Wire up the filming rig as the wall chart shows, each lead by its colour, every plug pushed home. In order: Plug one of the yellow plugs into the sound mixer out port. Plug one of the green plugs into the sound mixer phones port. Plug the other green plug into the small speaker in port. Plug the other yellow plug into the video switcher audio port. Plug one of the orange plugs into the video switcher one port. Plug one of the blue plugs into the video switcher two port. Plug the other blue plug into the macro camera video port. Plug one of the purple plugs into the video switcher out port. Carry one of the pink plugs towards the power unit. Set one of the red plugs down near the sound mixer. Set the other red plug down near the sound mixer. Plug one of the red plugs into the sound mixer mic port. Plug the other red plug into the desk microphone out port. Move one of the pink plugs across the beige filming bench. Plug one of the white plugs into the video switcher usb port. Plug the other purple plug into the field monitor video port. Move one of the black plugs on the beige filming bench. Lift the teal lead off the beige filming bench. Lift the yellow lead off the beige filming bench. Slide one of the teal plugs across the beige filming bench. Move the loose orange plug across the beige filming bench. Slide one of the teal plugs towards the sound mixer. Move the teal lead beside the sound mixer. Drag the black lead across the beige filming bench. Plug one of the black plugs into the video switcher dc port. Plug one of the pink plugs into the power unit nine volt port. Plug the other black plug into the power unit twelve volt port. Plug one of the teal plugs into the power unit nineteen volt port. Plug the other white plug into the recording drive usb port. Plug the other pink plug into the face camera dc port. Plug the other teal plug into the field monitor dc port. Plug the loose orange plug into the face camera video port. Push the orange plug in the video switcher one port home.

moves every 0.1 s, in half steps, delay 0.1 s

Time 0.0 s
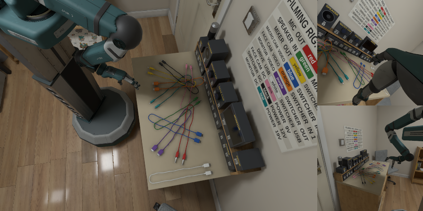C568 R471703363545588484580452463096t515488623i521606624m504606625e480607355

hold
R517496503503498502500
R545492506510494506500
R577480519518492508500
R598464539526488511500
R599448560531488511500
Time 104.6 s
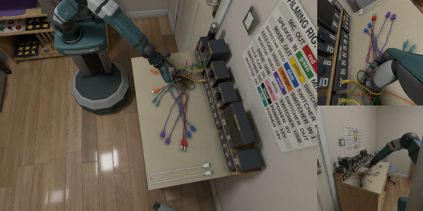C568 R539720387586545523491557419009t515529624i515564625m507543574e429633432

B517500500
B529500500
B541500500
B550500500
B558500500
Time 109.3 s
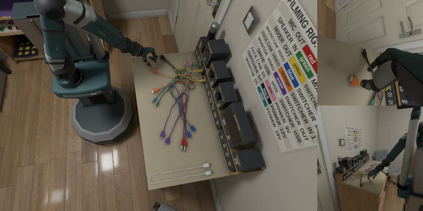C568 R500731417533590471567499574017t515525624i515569625m507543574e413614391

hold
R505516491499502502500
R510534483499504502500
R515548479500506500500
R513548478501506498500
R510540483
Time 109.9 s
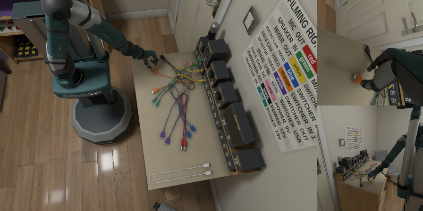C568 R502737414532590470569500573017t515525624i515569625m507543574e419616392

R507530488500502500500
R504516493500502500500
hold
hold
R500500500
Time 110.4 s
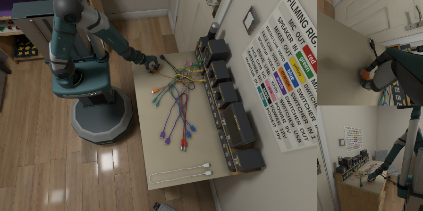C568 R504744412531590469571500571016t515525624i515569625m507543574e426619393

Rt501505500i500496500
hold
Ri500496500
Rt500504500i500496500
Ri500496500
Rt500499500i500499500
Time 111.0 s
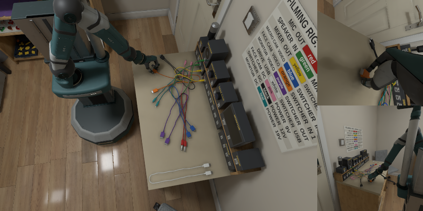C568 R504744412531590469571500571010t515530624i515565626m507543574e426619393

Rt501508497i501491497m500500499
Rt502517495i503482494m500500497
Rt503524491i504477491
Rt501516495i502485495m500500497
Rt500508498i501492498m500500497
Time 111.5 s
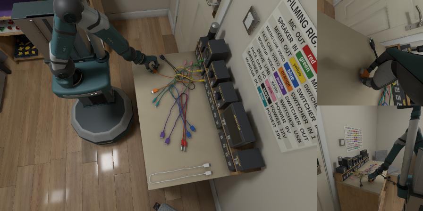C568 R504744412531590469571500571006t516532623i516562625m507543571e426619393

Rm500500497
R500498500m500500497
R499482502m500500497
R496464502
R495456504500498500500t501510498i502489497m500500497
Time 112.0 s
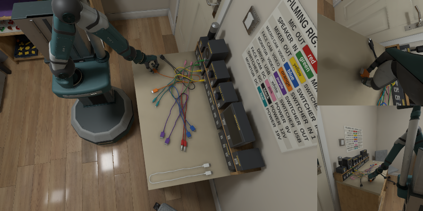C568 R504742412531590469570500571007t515531624i515563625m507544567e425619393

R495460504
R499476502
Rt501510497m500501498
R500498500
hold
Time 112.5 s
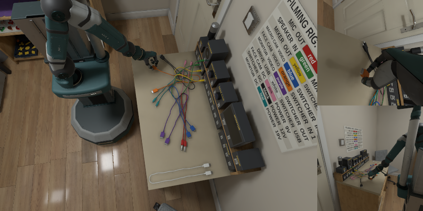C568 R503735412531590470570500571007t515531624i516563625m507544563e418616391

hold
hold
B496500500
B483500500
B467500500
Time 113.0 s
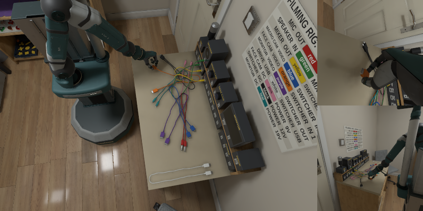C568 R503735413531590470570500571008t515531624i516563625m507545563e418616391

B457500500
B458500500
B468500500
B484500500
hold
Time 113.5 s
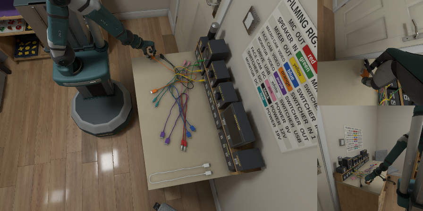C568 R500735432531590469570500571008t515531624i516563625m507545563e415616410

hold
hold
R499500502
hold
hold
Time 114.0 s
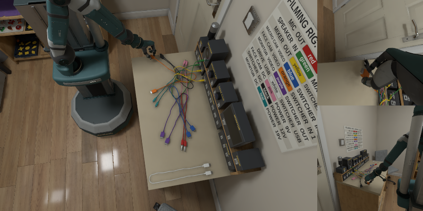C568 R500735432531590470570500571008t515531624i516563625m507545563e415616411

hold
hold
R484500491
R471500483501502498500
R463498476501504498500
R461500475501504498500
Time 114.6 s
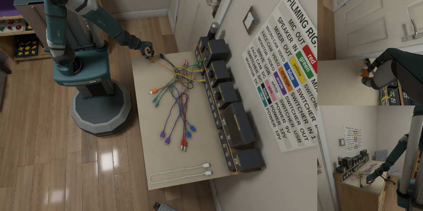C568 R496735430532590469571499571008t515531624i516563625m507545563e413615410

R463500476499502497500
R468500479499502497500
R482500487
hold
hold
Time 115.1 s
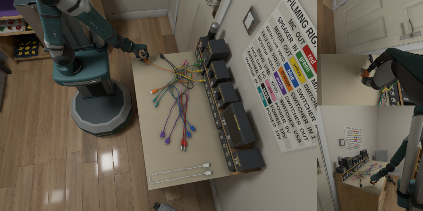C568 R489735425533589469572498569008t515531624i516563625m507545563e407613408

Rt502510498i501489497
hold
hold
hold
hold
R520482509503504502500
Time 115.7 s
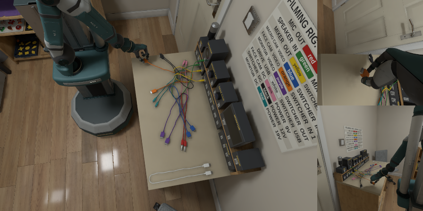C568 R489735425533589469572498569008t516531624i515563625m507545563e407613408

R544466519506506506500
R577462531511512509500
R603470535515516511500
R618480520518524513500
R622488497518532513500t500511496i502488496
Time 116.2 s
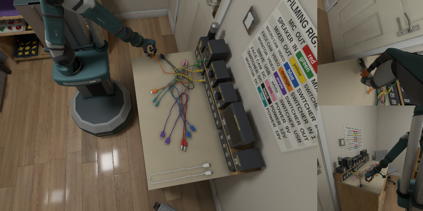C568 R503729431525593473577498563007t517531625i515563625m507545563e412615409

R622498474518536513500t500514495i502486495
R616512461516534512500t500516494i503483494
R595542468510524506500t500518494i503481493
R569568480506514501500t500520493i503479492
R541572496504508500500t501522492i504477491
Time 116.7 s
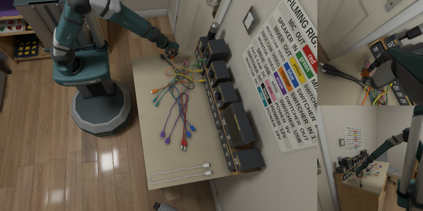C568 R532731426507598482592501540007t517532624i516563625m507545563e434625410

R523558504507508500500t500522492
R511534504518524501500
R507514500529542506500t500520493i501479492
R503504495538552506500t502522491i501477490
R500502496540554503500i501477490
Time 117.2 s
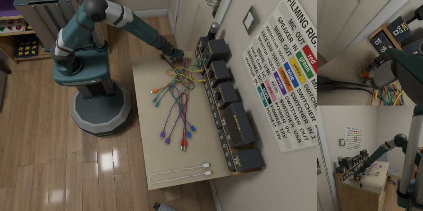C568 R539743427502600494598499521006t515532624i519562625m507545563e444634411

R500502496540556498500t503522492
R499504495542554495500t505521492i498477490
R496506495543552490500
R495506497545550487500
R495504497546548481500t507521492i498477490
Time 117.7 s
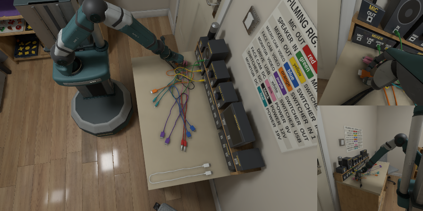C568 R539743427510595530596499473005t513533623i522562625m507545563e443633409

R495506497548544477500
R494510499549538471500
R494512499547532467500t508522492i502478491
R496508500542524469500
R497506501531516474500t503523492
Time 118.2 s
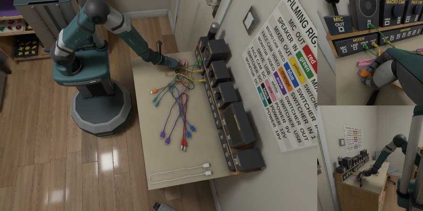C568 R540744427544570557579500439006t518532624i516562625m507545563e446635409

R497504501518508485500t498523492i502477491
hold
R500502500501500498500
hold
hold
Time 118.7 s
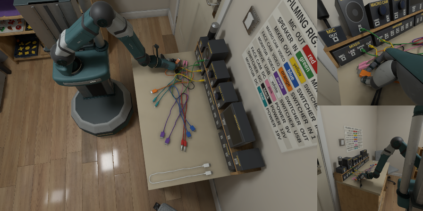C568 R540744428556554562574500433006t518532624i518562625m507545563e449639409

Rt499518494i501482494m500500503
Rt497506498i499494498m500498507
Rt497498500i499502500m499500508
Rt497497500i499503500
Rt498497500m499501505
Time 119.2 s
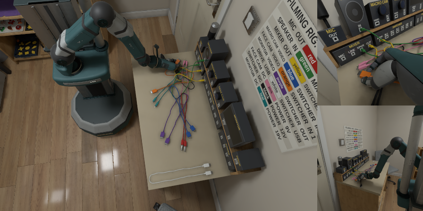C568 R540744428556555562574500433007t516531624i516563625m507543569e449639409

Rt499498500i499501500m500500504
Rt500499500m500501505
Rm500500505
Ri500499500
hold
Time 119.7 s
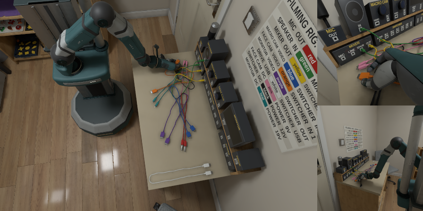C568 R540744428556555562574500433012t515528624i515566625m506544576e449639409

hold
R505500496
R511500490500502500500
R514500487m500500499
R512500488500502500500
Rm500500499
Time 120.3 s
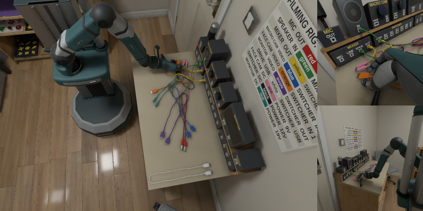C568 R542744426557555561573500432011t515528624i515565626m506543577e450640408

Rm500500499
Rm500500498
R502500501
R503500499m500501498
R509500493500502500500
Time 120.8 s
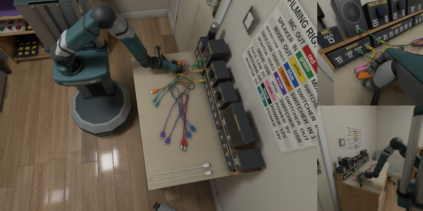C568 R542744425557555561573500432011t515528624i515564625m506543575e450640408

R513498486
R511500490
hold
Rm500500501
hold
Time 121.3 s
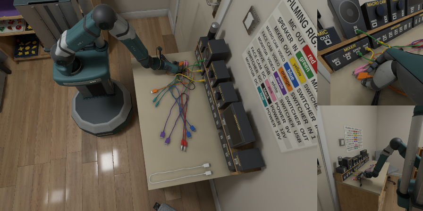C568 R545744423558555560572500431011t515528624i515564625m506544573e451640407

Rt500498500i500503500
hold
Ri500503500
Rm500499501
hold
